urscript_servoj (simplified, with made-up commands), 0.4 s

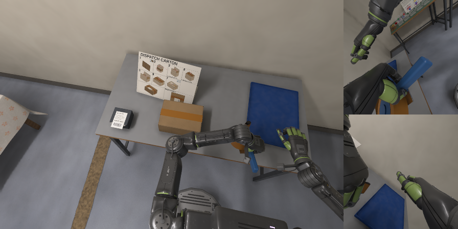R joints 98 87 -86 137 43 -59 63, 457 -308 1105, 49 0 -87, 87 1 49, 0, tips 64 96 80, 23 81 105, 5 84 111, -13 78 106, -32 68 91. L joints 79 0 -64 88 80 -77 -3, 395 -168 1046, -1 0 -100, -8 100 0, 16, tips 15 -31 124, 17 -61 125, 4 -62 126, -13 -57 122, -27 -56 109. Torso joints 414. Base. Camera 106 189 1977, 43 6 -90, 14 -99 0
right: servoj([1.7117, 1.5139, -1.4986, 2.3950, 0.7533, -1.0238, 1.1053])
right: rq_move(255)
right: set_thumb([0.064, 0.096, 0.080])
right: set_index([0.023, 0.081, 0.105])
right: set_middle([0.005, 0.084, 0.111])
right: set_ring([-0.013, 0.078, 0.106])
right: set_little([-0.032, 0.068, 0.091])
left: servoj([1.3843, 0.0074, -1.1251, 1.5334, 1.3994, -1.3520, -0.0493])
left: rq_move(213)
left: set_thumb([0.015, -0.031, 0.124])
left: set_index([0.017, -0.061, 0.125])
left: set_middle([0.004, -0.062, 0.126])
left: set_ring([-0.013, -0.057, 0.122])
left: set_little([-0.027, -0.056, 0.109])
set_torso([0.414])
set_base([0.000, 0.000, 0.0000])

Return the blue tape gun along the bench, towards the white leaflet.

right: servoj([1.7099, 1.5152, -1.4991, 2.3965, 0.7477, -1.0211, 1.1094])
right: set_middle([0.005, 0.085, 0.111])
left: servoj([1.3893, 0.0079, -1.1269, 1.5400, 1.3927, -1.3530, -0.0461])
left: rq_move(253)
left: set_thumb([0.017, -0.070, 0.105])
left: set_index([0.019, -0.037, 0.115])
left: set_middle([0.004, -0.048, 0.119])
left: set_ring([-0.012, -0.053, 0.120])
set_base([0.078, -0.001, -0.0652])
